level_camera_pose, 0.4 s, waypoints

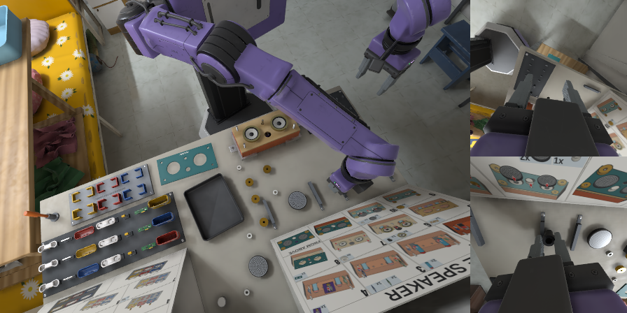R 216 646 159, 0 100 0, -82 0 -58, 25. L 314 543 415, 0 100 0, 58 0 -81, 63. Base. Camera 685, -10 93 36, 99 11 0
R554661290500600500418500442025 L578636354500600500558500419063 B500500500

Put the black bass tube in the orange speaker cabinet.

R547650295500600500426500433000
